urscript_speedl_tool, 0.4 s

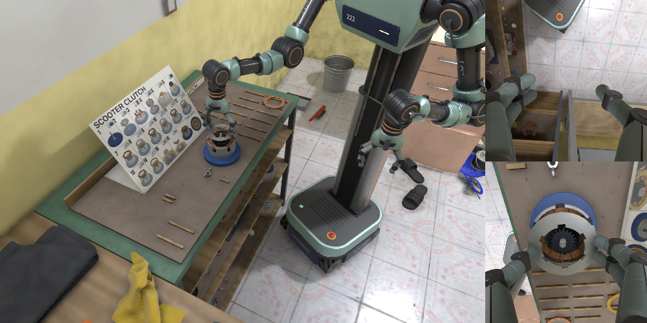R -96 801 965, -1 100 0, -88 -1 47, 72, tips 0 -47 146, 12 43 147, -12 43 147. L 426 781 751, -1 100 0, 91 1 -42, 78, tips 0 48 145, 12 -47 147, -12 -47 147. Base. Camera 940, -1 71 70, 100 1 0

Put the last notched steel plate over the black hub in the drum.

speedl(in_tool([0.002, -0.001, 0.067, 0.00, 0.00, 0.00]), a=5) # right
rq_move(138) # right
set_thumb([0.000, 0.000, 0.000]) # right
set_index([0.000, 0.000, 0.000]) # right
set_middle([0.000, 0.000, 0.000]) # right
speedl(in_tool([0.000, 0.000, 0.000, 0.00, 0.00, 0.00]), a=5) # left
rq_move(96) # left
set_thumb([0.000, 0.000, 0.000]) # left
set_index([0.000, 0.000, 0.000]) # left
set_middle([0.000, 0.000, 0.000]) # left
set_base([0.000, 0.000, 0.000])
